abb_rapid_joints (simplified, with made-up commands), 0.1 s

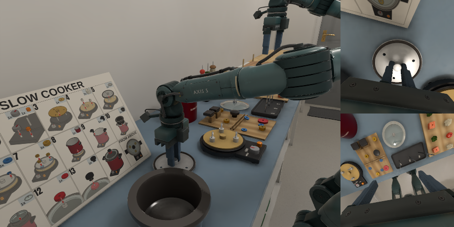R joints 111 9 -88 86 -69 97 -102, 416 27 286, 0 0 -100, 0 -100 0, 110. L joints 77 69 -93 62 93 -75 3, 462 563 18, -1 0 -100, 17 -99 0, 21. Torso joints 411. Base. Camera 73 949 399, 66 -64 -38, -71 -70 -4
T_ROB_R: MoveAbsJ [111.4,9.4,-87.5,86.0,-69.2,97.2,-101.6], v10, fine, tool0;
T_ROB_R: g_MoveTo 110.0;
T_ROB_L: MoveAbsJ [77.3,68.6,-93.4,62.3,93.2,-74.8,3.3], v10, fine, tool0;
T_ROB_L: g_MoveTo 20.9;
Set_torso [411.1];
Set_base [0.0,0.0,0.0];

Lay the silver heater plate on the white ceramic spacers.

T_ROB_R: MoveAbsJ [111.4,9.5,-87.5,86.1,-69.2,97.2,-101.6], v10, fine, tool0;
T_ROB_L: MoveAbsJ [79.1,69.8,-92.6,64.3,92.4,-77.1,4.2], v80, fine, tool0;
T_ROB_L: g_MoveTo 0.0;
Set_base [-0.2,0.1,0.0];
